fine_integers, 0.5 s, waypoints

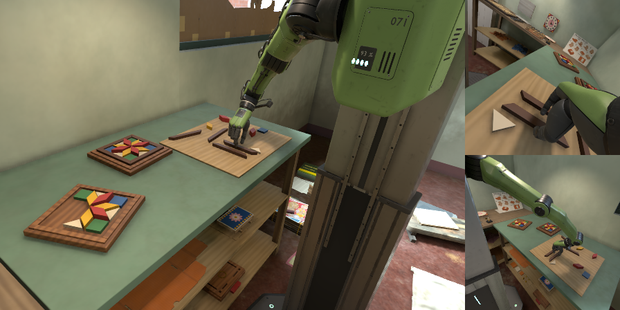R -166 -528 38, 2 4 -100, 99 15 3, 14, tips 15 26 124, 15 68 125, 6 43 74, -10 40 66. Base. Camera 704 185 572, -67 -57 -47, -68 73 9
-16571,-52850,3844,-20392,-23754,-713,1435,1521,2608,12426,1495,6761,12517,635,4325,7450,-971,4022,6606,0,0,0

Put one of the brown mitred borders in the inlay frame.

-16553,-52807,2546,-20464,-23831,-133,1426,1531,2617,12427,1560,6816,12524,628,4371,7426,-972,4009,6634,-1,0,-2
